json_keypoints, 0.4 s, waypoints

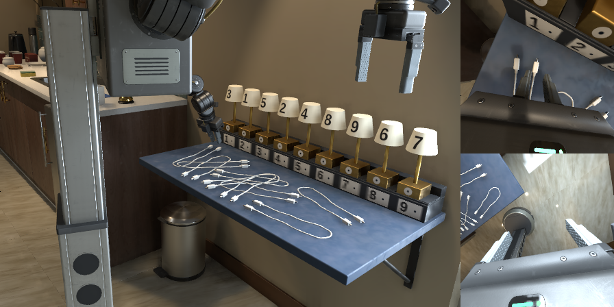R 417 -434 492, 0 0 -100, 0 -100 0, 110. L 462 610 57, 38 25 -89, 54 -84 0, 25. Base. Camera -111 -1039 604, 34 88 -33, 94 -35 3
{"right": {"points": [417.2, -434.3, 611.6, 417.2, -369.2, 491.7, 417.2, -499.2, 491.6]}, "left": {"points": [416.5, 580.5, 164.4, 474.2, 591.2, 57.3, 450.0, 629.0, 57.5]}, "base": [0.0, 0.0, 0.000]}

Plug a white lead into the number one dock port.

{"right": {"points": [417.4, -434.5, 611.5, 417.5, -369.4, 491.5, 417.5, -499.4, 491.4]}, "left": {"points": [433.5, 594.5, 126.5, 491.1, 604.5, 19.3, 466.9, 642.5, 19.3]}}
